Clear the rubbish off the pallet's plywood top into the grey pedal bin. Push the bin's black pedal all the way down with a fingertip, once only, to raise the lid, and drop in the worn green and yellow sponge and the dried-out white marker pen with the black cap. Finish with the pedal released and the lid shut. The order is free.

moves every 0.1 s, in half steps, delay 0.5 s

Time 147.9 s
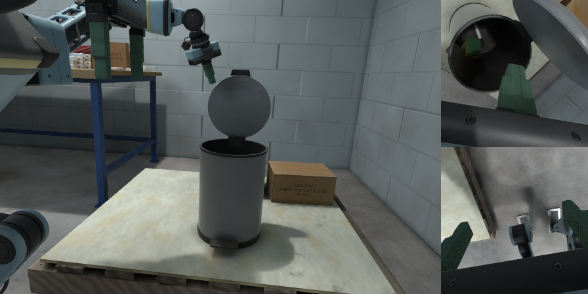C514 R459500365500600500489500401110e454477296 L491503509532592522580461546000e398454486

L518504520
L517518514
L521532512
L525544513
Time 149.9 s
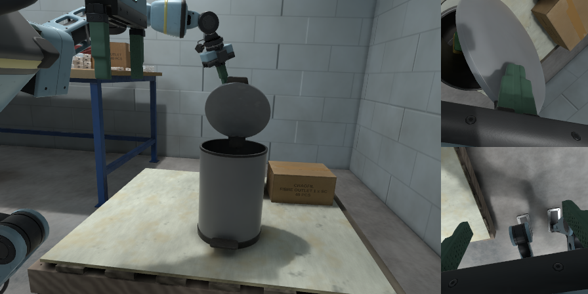C514 R459500365500600500489500401110e454477296 L504504512533592522580461546000e411454483

L450444467499500502532e450476494
L453454469499502502540e456480493
L466470479499502502530
L478482487
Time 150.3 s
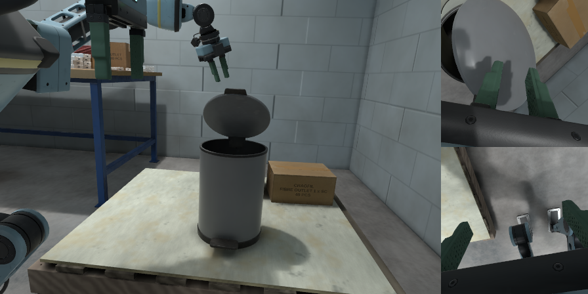C514 R459500365500600500489500401110e454477296 L499498508533592522580460546036e405450482

L490492493
L497498498
hold
hold
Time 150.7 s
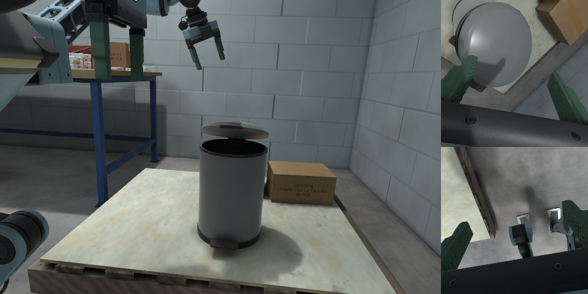C514 R459500365500600500489500401110e454477296 L489486501533592522580460545094e395445481

hold
hold
hold
hold
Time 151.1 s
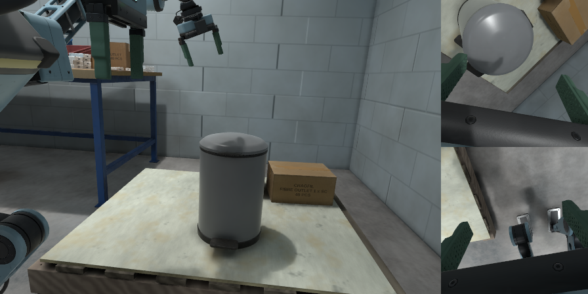C514 R459500365500600500489500401110e454477296 L486483500533592521580461545109e392444481

hold
hold
hold
hold
